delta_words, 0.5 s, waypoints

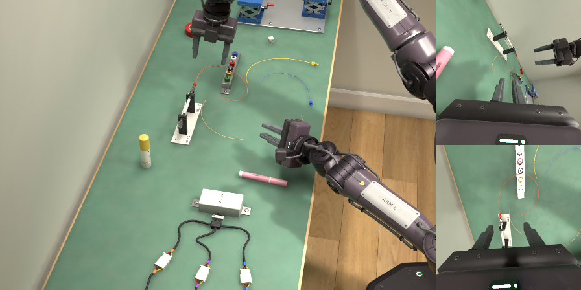R -19 1145 1556, -13 99 2, 97 13 -20, 66. L 126 1224 1349, -61 26 75, 18 -88 45, 16. Camera 1305, 0 69 73, 100 0 0

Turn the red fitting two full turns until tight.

R right 2 up 3 near 1 tipaway 0 L right 27 up 51 near 35 open 45
